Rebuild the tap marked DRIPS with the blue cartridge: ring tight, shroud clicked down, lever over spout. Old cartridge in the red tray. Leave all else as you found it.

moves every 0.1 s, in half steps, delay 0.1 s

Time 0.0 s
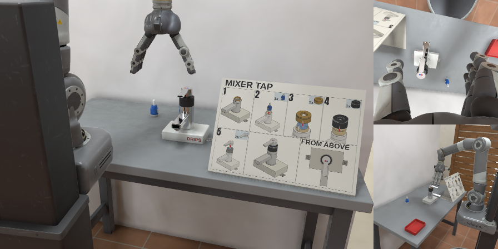C522 R483557515500600500401500515152t500408676i530590678m500590678r470590678e433459435

hold
Ri500503499r500503499
Ri500513494r500513494
Ri500520490r500520490
Ri500528482r500528482
Ri500522485r500522485
Ri500515489r500515489
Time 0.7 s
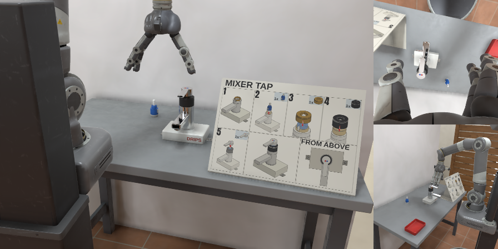C522 R483557515500600500401500515152t500407676i530613666m500590678r470613666e433459435

Ri500508494r500508494
hold
Rt500501500m500499500
R506494506t500509500m500491500
R511484514500502500500t500512500m500488500
R527486535500506500500t500511500m500489500
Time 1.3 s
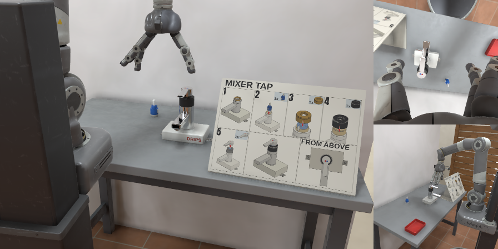C522 R484556516500600500401500515150t500412677i530624658m500585679r470624658e433459436

R544498557500508500500t500509499m500490499
R559512574500510500500t500508499m500489499
R563516578500510500500t500507500m500489500
R555530570501510499500t500507500m500488500
R543550556501508499500t500507500m500488500
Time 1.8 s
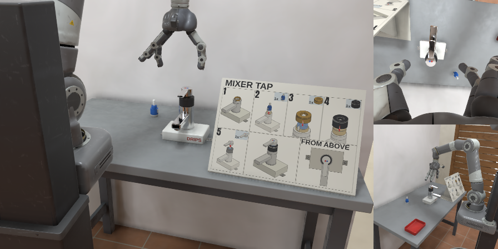C522 R498557533500600499403500523119t500425676i530624658m500568678r470624658e442463453

R527554535t500507500m500490500
R513544515t500508500m500495500
R503526503t500508499m500497500
R499512499t500509500
R499504501t500498500m500498500
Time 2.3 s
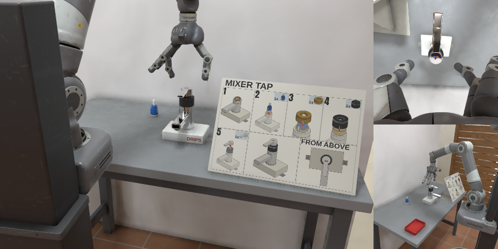C522 R503568540500600500403500526097t500437676i530624658m500556678r470624658e448469464

Rt500509501i500499501m500481499r500499501
R500500500t500502500i500501499m500499500r500501499
R500500500500502500500t500505499m500503500
Rt500502499
Rt500499500m500499500
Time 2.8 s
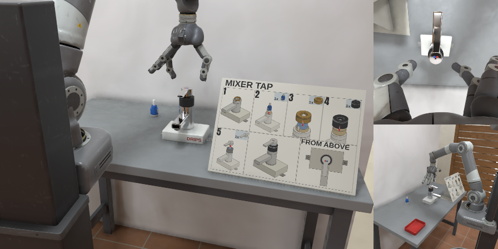C522 R503568540500600500404500527089t500441676i530623659m500553678r470623659e448469464

R501508499t500507500m500488500
R500522497t500512500m500488500
R499538499m500488500
R499550499t500511500m500488500
R500548500t500511500m500488500
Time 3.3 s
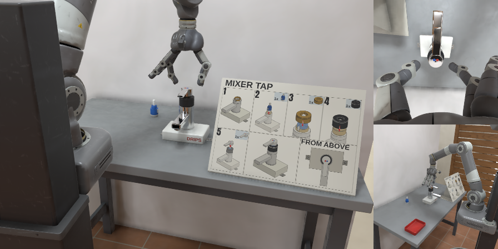C522 R503574540500600500404500527068t500451676i530623659m500542678r470623659e449469465

R501538499t500512500m500488500
R501522499t500512500m500488500
Rt500512500m500495500
R500500500t500512500m500501500
Rt500503499i500501499m500491497r500501499
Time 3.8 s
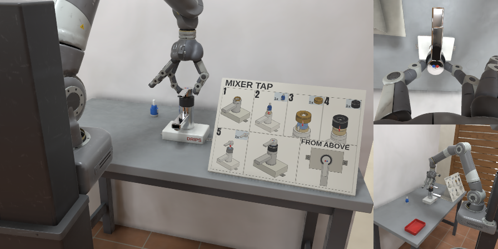C522 R503581540500600500404500527040t500466676i530623659m500529679r470623659e450471467

Rt500513495i500498501m500471489r500498501
Rt500526488i500495504m500451475r500495504
R501488499t500534484i500493506m500446468r500493506
R501472499i500494505m500448470r500494505
R501454499t500535484i500495504m500445468r500495504
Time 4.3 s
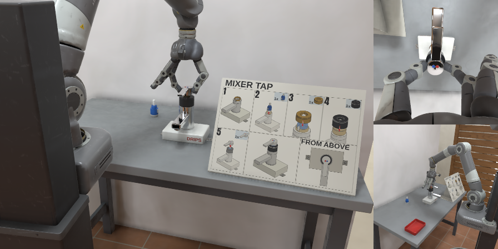C522 R503580540500600500404500527035t500469675i530614666m500527677r470614666e450471467

R500442500i500495503r500495503
R480464497500518500500t500534485i500496502r500496502
R449502492500544500500
R426540490500558500500i500494503r500494503
R424566490500562500500i500492505r500492505
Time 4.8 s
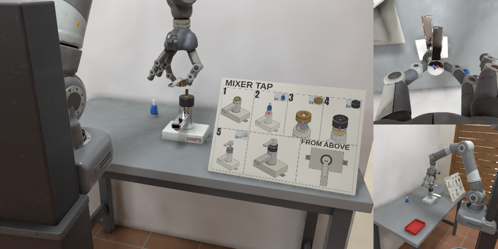C522 R496574538500600500412500547035t500469675i530608670m500527677r470608670e446468462

R426580487499562501500
R426582487500562500500i500493503r500493503
R426584487500562500500i500497501r500497501
R429586487500558500500
R442592491500548500500i500496501r500496501
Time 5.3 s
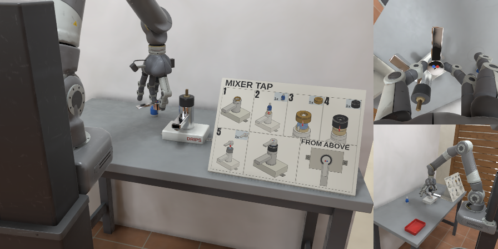C522 R475596535500600500453500588035t500469675i530598675m500527677r470598675e439467464

R456598493501536501500
R474592495501522501500
R491578497
R500558500
R500540500e503518525
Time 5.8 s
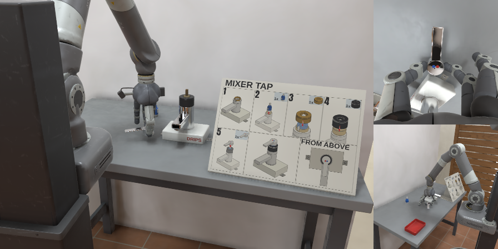C522 R467620534500600499475501597035t500469675i530594676m500527677r470594676e438474477

R500520500
hold
hold
Rt500525491m500458481
Rt500507498m500487496
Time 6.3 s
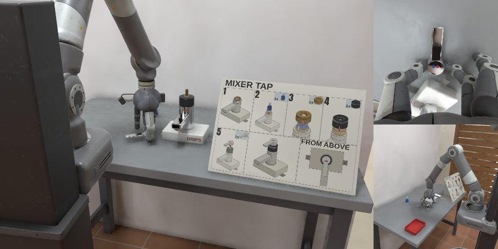C522 R467624534500600500475500597035t500469675i530594676m500527677r470594676e439477481

Rt500499500m500501500
Rt500498500m500502500
Rt500497500m500503500
Rt500496500i500502499m500504500r500502499
Rt500485501i500516492m500515500r500516492
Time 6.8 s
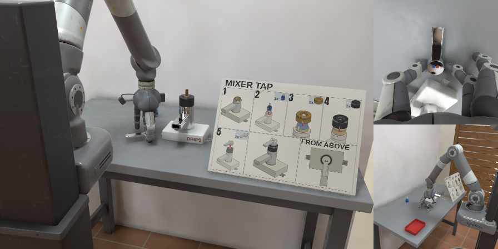C522 R467624534500600500475500597041t500466675i530594676m500531678r470594676e439476481

Rt500483501i500520489m500517500r500520489
Rt500487501i500517490r500517490
Ri500517488m500507500r500517488
Rt500498500i500512491r500512491
hold
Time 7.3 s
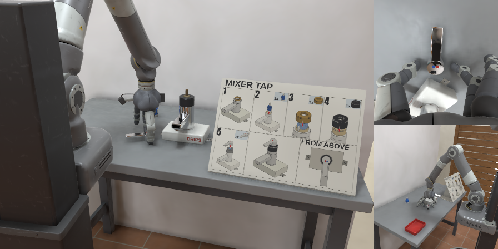C522 R467624534500600500475500597073t500451676i530617663m500547678r470617663e439476481

Ri500505496r500505496
hold
R500494500
R500478500
R500464500
R500450500
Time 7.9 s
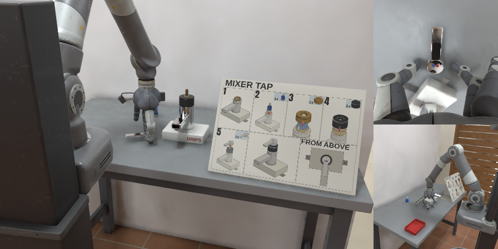C522 R467622534500600500475500597074t500451676i530625657m500547678r470625657e438475479

R500436500
R500416500
R503398500500498500500
R513392501500490500500
R527396504497478500500
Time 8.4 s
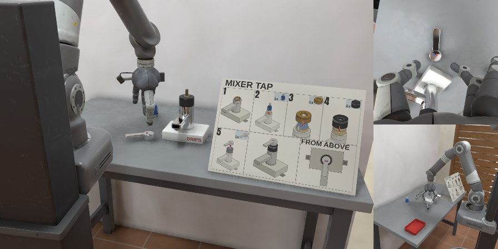C522 R467602534500600501474499597074t500450676i530625657m500547678r470625657e435468466

R552410509497458500500
R575426515499440501500
R586450515499430501500
R591470516499426499500
R592486515499424499500
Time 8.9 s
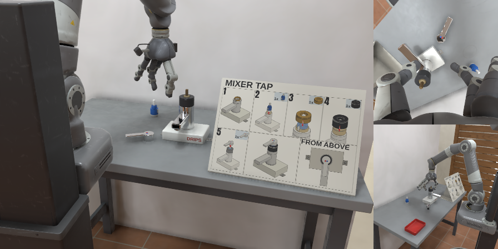C522 R482579536500600500435499576074t500450676i530625657m500547678r470625657e439465460

R592496515500424500500
R578518512500438500500
R541550507500466500500
R511564503501490499500
R499552501
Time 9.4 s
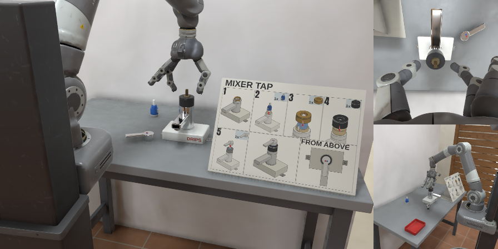C522 R503582539499600499404499528074t500450676i530625657m500547678r470625657e450471468

R499532499501500499500
R500514500
R500506500
hold
hold
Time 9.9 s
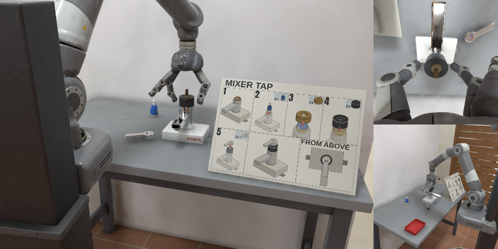C522 R503590540500600500404500527074t500450676i530625657m500547678r470625657e452473470

hold
Rt500508500m500492500
Rt500512500m500488500
Rt500512500m500488500
Rt500512500m500489500
Rt500508498i500497502m500488497r500497502
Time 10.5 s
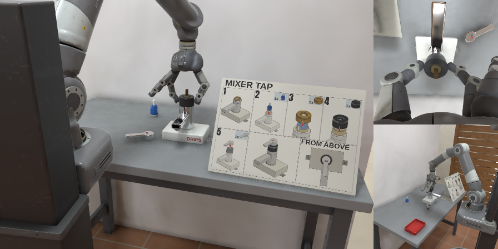C522 R503590540500600500404500527054t500460676i530625657m500538678r470625657e452473470

Rt500520494i500494505m500467489r500494505
Rt500533487i500493506m500449476r500493506
Rt500536485i500492506m500445472r500492506
R500492500t500539485i500492506m500443471r500492506
R500476500t500538485i500492506r500492506
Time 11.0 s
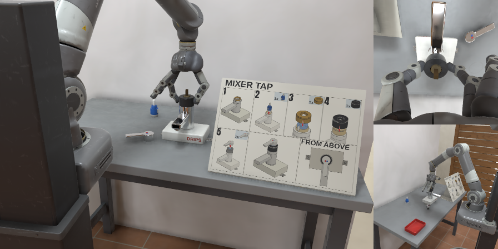C522 R503591539500600500404500527049t500464675i530616664m500535678r470616664e452473470

R499460501i500492505r500492505
R499460499i500492505r500492505
R500454500i500492505r500492505
R500440500i500492505r500492505
R496424504500510500500i500492505r500492505
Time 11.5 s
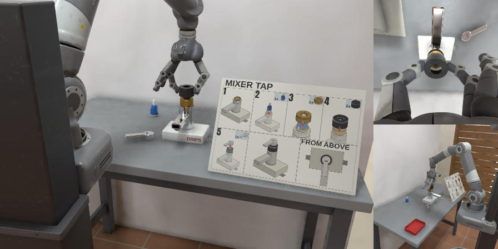C522 R503580540500600500404500527049t500464675i530605671m500536678r470605671e450471467

R489416511500528500500i500493504r500493504
R480438520499550501500
R472488526499572501500e479504521
R469530531497584500500
R466550534500586500500
